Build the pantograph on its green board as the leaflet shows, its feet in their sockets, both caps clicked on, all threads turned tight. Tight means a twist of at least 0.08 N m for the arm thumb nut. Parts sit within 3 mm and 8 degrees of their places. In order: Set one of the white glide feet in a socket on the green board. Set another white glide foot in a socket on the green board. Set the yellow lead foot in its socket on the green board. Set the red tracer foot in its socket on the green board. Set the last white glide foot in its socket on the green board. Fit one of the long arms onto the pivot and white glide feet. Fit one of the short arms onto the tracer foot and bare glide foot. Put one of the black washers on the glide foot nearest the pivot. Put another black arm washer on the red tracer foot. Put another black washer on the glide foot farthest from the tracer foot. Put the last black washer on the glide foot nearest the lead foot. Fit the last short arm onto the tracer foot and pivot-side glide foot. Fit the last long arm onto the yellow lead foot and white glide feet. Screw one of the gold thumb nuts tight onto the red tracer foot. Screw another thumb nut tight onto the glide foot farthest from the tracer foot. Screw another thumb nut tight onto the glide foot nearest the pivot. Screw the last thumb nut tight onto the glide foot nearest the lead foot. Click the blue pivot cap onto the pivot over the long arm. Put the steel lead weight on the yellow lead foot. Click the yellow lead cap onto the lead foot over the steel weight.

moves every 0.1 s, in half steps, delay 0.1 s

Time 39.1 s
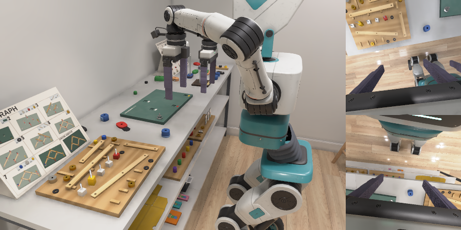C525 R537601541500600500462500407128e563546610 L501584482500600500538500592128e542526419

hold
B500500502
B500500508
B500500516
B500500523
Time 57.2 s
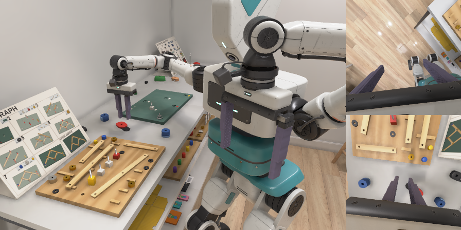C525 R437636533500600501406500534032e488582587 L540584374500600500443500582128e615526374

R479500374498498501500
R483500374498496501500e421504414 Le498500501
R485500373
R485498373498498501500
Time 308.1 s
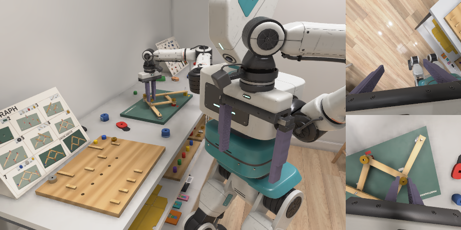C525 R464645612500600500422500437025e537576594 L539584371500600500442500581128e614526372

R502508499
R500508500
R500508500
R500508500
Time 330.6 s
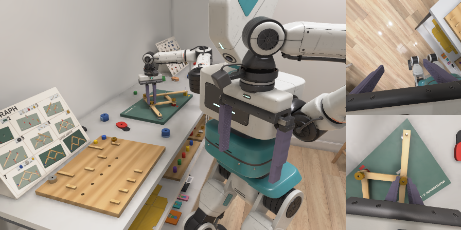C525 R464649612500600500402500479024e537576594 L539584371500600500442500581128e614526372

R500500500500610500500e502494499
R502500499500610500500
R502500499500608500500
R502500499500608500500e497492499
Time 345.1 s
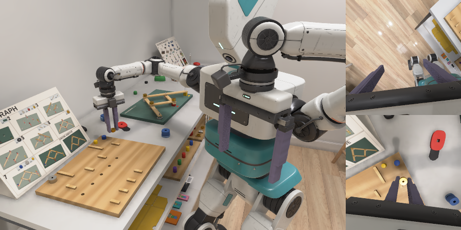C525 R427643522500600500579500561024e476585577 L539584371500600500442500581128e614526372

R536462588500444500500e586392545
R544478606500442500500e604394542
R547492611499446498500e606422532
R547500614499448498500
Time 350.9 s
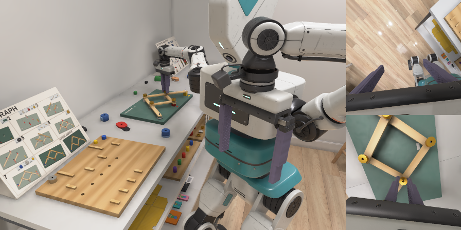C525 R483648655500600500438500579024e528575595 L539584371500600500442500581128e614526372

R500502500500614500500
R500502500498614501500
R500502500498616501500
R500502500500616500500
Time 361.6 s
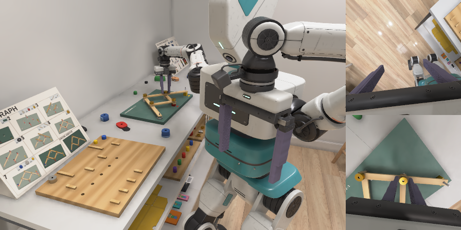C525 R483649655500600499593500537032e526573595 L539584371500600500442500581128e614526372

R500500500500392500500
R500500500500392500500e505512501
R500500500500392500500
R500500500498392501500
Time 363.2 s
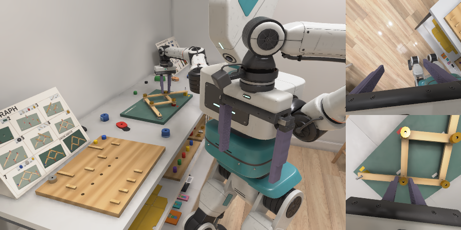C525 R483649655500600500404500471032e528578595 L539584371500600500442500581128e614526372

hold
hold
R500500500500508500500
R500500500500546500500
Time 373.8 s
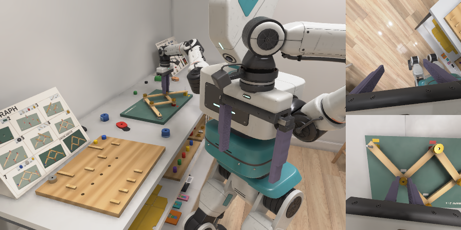C525 R483649656500600500445500416025e523567594 L539584371500600500442500581128e614526372

R499500498500538500500e478476494
R500500500498522501500
hold
hold
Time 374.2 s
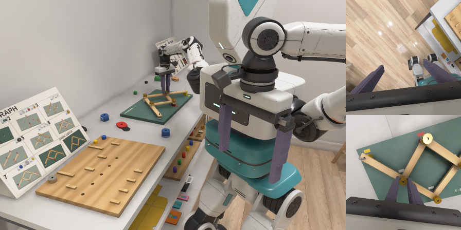C525 R483649655500600500425500434025e521564593 L539584371500600500442500581128e614526372

hold
R500500500500500500510
R500500500500500500507
hold
hold
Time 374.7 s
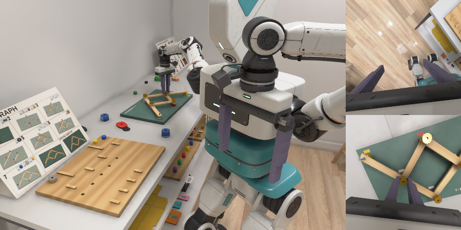C525 R483649655500600500425500434025e521564593 L539584371500600500442500581128e614526372

hold
hold
R500500500500486500500
R500500500500446500500
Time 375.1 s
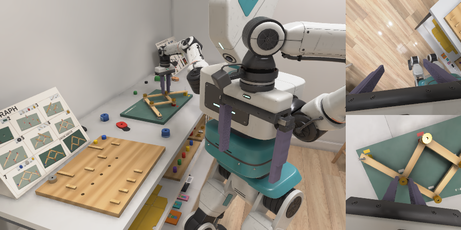C525 R483649655500600500426500433032e521564593 L539584371500600500442500581128e614526372

R500500500500410500500
R500500500500396500500
R500500500500394500500
R500500500500394500500
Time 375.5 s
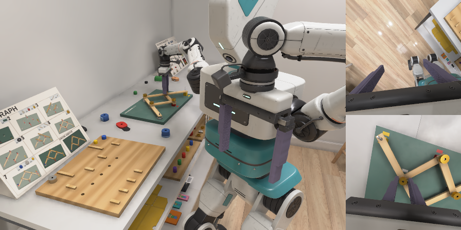C525 R483649655500600500483500401032e522566593 L539584371500600500442500581128e614526372

R500500500500392500500
R500500500500392500500
R500500500500394500500
R500500500501394502500
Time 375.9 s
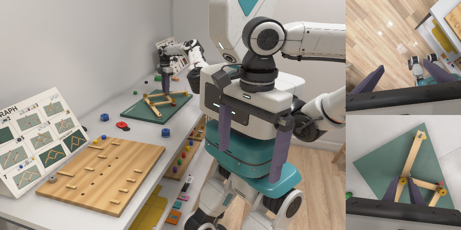C525 R483649655500600499560499420032e524568594 L539584371500600500442500581128e614526372

R500500500501392502500
R500500500502392499500
R500500500500394500500e506516503
R500500500500394500500
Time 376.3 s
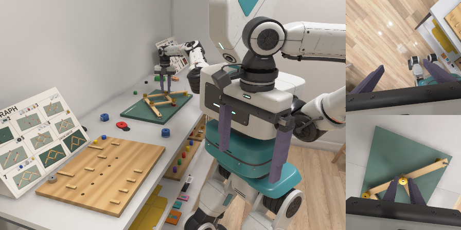C525 R483649655500600500599500489032e525569594 L539584371500600500442500581128e614526372

R501500502500394500500
R500500500500392500500
R500500500500392500500
R500500500500394500500
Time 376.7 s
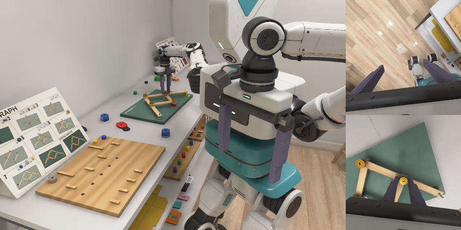C525 R483649655500600500576500565032e526572595 L539584371500600500442500581128e614526372

R500500500500406500468
R500500500500446500500
hold
hold
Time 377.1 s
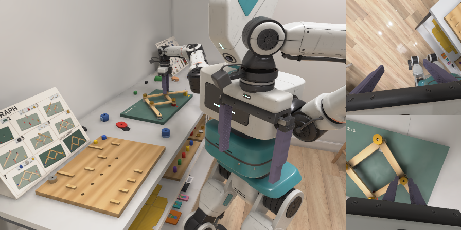C525 R483649655500600500532500595027e526573595 L539584371500600500442500581128e614526372

hold
hold
R500502500500514500500
R500502500500558500500
R500502500500596500500e500500500
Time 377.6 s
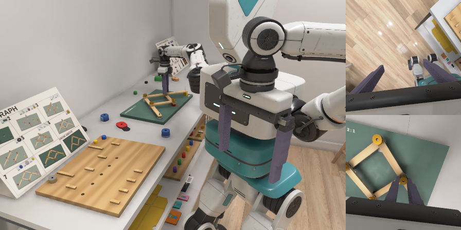C525 R483649655500600500536500593024e526573595 L539584371500600500442500581128e614526372

R500502500500612500500
R500502500500614500500
R500502500500614500500
R500502500499614498500
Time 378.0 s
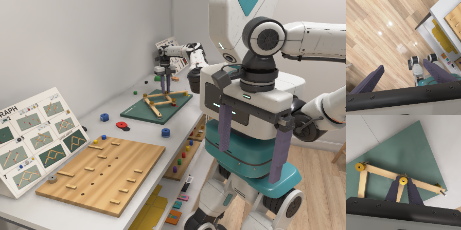C525 R483649655499600500592501540024e526572594 L539584371500600500442500581128e614526372

R500502500499614498500
R502502499499616498500
R502502499499616498500e498492497
R502502499499600498500
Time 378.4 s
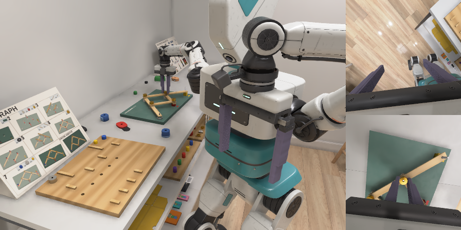C525 R483649655499600500589501455024e525569594 L539584371500600500442500581128e614526372

R502502499499556498500
hold
R502502499499502498500
hold
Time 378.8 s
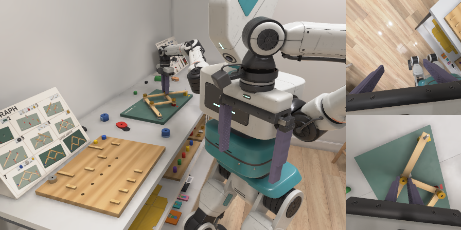C525 R483649655499600500559501420024e524568594 L539584371500600500442500581128e614526372

hold
R502502499499526498500
R502502499499554498500
R502502499499564498500
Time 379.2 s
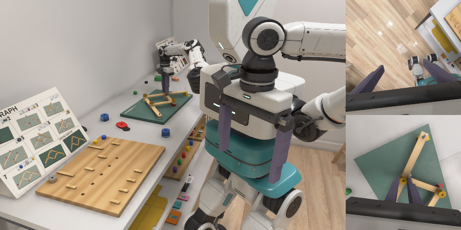C525 R483649655499600500552501415024e524568594 L539584371500600500442500581128e614526372

R503502498499564498500
R503500498499566498500
R502502499499566498500e497500499
R502502499499566498500
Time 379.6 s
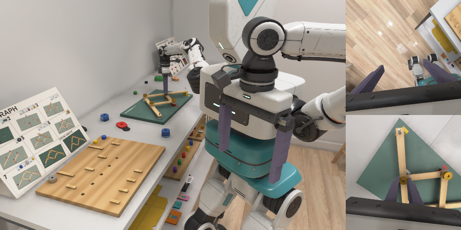C525 R483649656499600501506501400024e523566593 L539584371500600500442500581128e614526372

R501502497500562500500
R499502498500546500500
R500500500498532501500
R498500501498524501500
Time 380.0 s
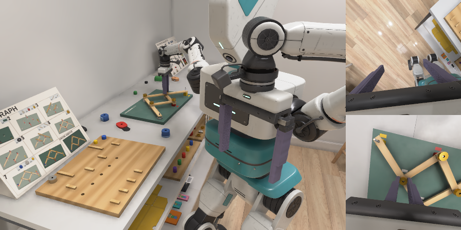C525 R483649655500600501463501407024e523565593 L539584371500600500442500581128e614526372

R500500500500494500500
hold
hold
hold
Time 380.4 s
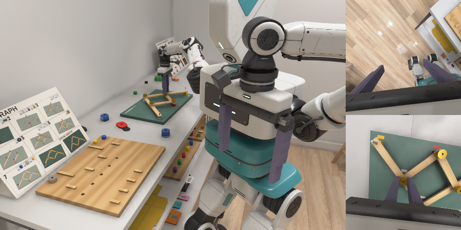C525 R483649655500600500461500408024e522565593 L539584371500600500442500581128e614526372

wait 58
R500500500500500500511
hold
hold
hold
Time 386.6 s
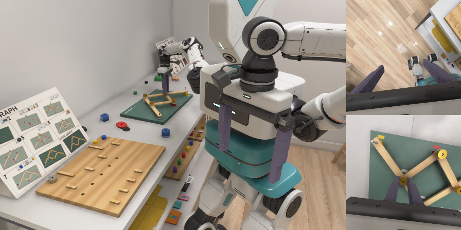C525 R483649655500600500461500408036e522565593 L539584371500600500442500581128e614526372

R500492500500498500500
R499468498500490500500
R493446488500476500497
R478442457500454500500
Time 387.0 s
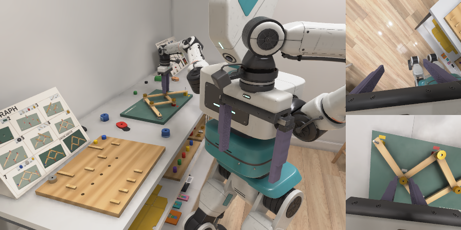C525 R483646655500600500464500407035e522563593 L539584371500600500442500581128e614526372

R462452430500436500500
R449474407500430500500e527456482
R443494392497432499500e522470485
R439500390497432499500e507476489
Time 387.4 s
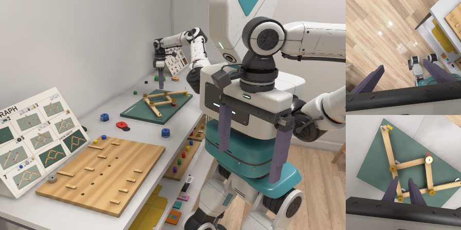C525 R476636641500600501507501400032e527552589 L539584371500600500442500581128e614526372

R439500390498432501500e502482492
R440502387498434501500e495490496
R441500389497434499500e487496498
R439500390497434499500e477500500
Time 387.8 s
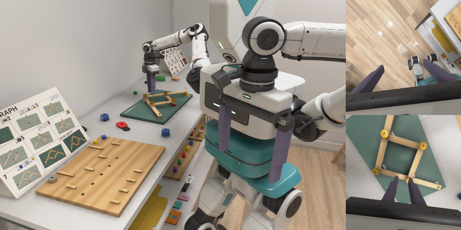C525 R462636617500600501555501417032e528548586 L539584371500600500442500581128e614526372

R438502388498434501500e469504502
R441502389498432501500e463510503
R441500389498432501500e452514504
R439500390498434501500e442520503
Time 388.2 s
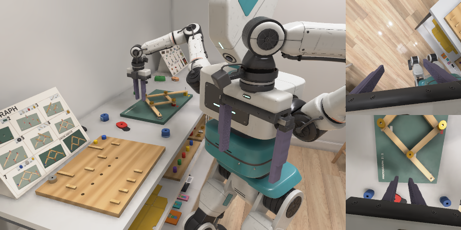C525 R449636592500600501589500455032e521548587 L539584371500600500442500581128e614526372

R439500390498434501500e434526501
R441500389500434500500e428534500
R441500389500434500500
R439502390498434501500
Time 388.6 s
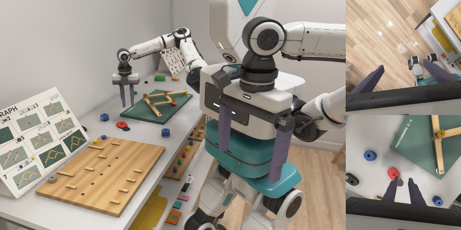C525 R436636568500600501600500505032e507554587 L539584371500600500442500581128e614526372

R439504390498436501500
R439510390498438501500
R442522395498438501500
R449536407498436501500
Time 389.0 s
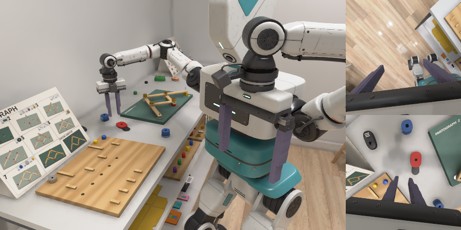C525 R422637544500600500585500552032e486568583 L539584371500600500442500581128e614526372

R459544424500440500500
R474538450501454502500
R487526473499470503500
R495514491
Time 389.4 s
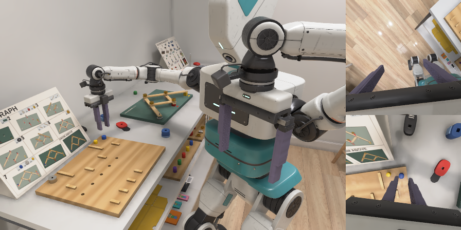C525 R414645527501600500556500583032e471593573 L539584371500600500442500581128e614526372

hold
R498500501500500500500
hold
hold
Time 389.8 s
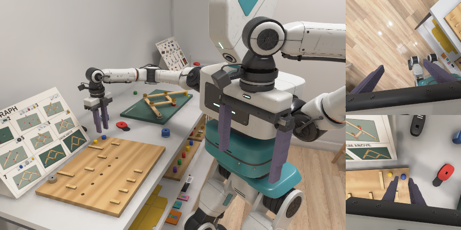C525 R413647526500600500551500586032e471594572 L539584371500600500442500581128e614526372

R502516499
R502530499
R500538500
R500538500
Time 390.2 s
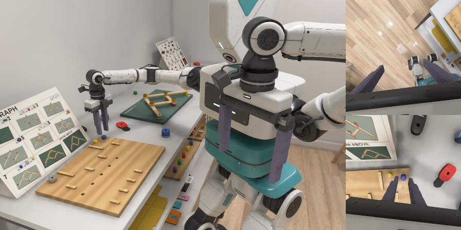C525 R413651526500600500551500586032e471594572 L539584371500600500442500581128e614526372

R500530500
R500518500
R500510500
hold
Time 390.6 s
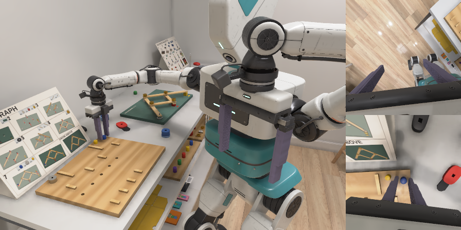C525 R413657526500600500551500586032e472595573 L539584371500600500442500581128e614526372

hold
R500498500500500500468
hold
hold
hold
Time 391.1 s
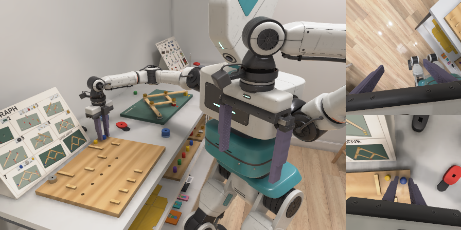C525 R413657526500600500551500586023e472595573 L539584371500600500442500581128e614526372

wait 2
R500498500
R500480500
R500460500
R500454500
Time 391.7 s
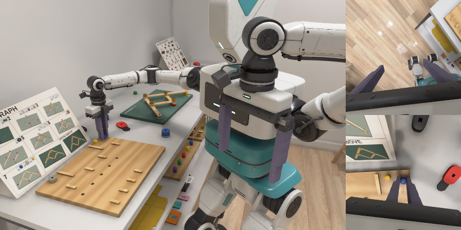C525 R413656526500600500551500586020e472595573 L539584371500600500442500581128e614526372

R500458500
R500476500
R501492502
hold
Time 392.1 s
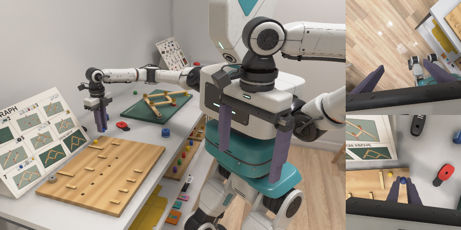C525 R413647526500600500551500586020e471594572 L539584371500600500442500581128e614526372

R500500500
R500496500
R500476500
R500454500
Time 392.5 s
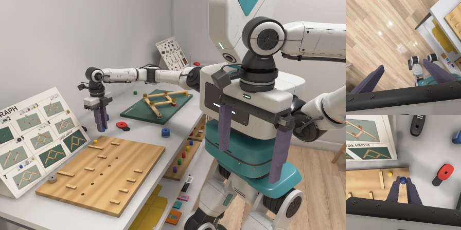C525 R413646526500600500551500586020e471594572 L539584371500600500442500581128e614526372

R500452500
R500460500
R500478500
hold
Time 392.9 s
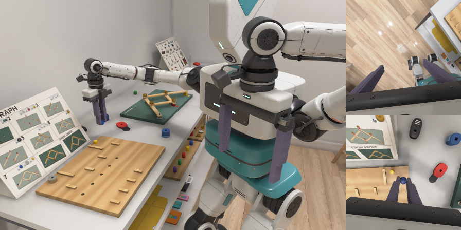C525 R413637526500600500551500586020e469594570 L539584371500600500442500581128e614526372

hold
B499500500
B490500499
B477500498
B468500498
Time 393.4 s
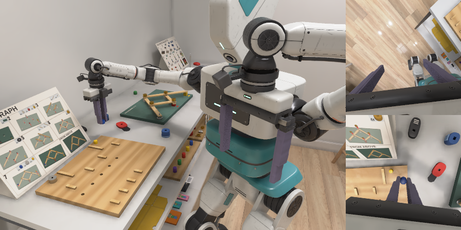C525 R415637528501600500551500586020e470594571 L540585372500600500442500581128e615526373

B471500498
B484500499
hold
hold
